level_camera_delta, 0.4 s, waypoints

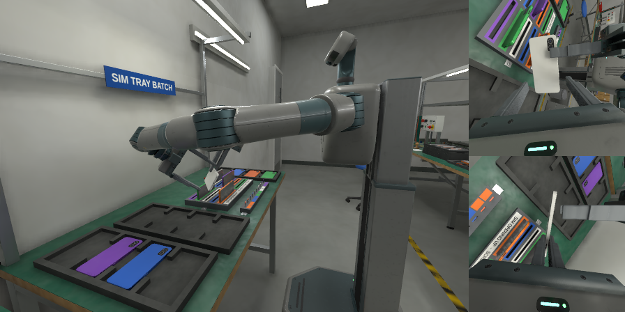R -97 226 873, -48 87 -15, -84 -50 -20, 8. L -120 226 786, 74 60 31, 56 -80 22, 100. Base. Camera 1193, 0 19 98, 100 2 0

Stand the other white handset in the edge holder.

R507514574501560466492 L484519370499528539495 B500499500
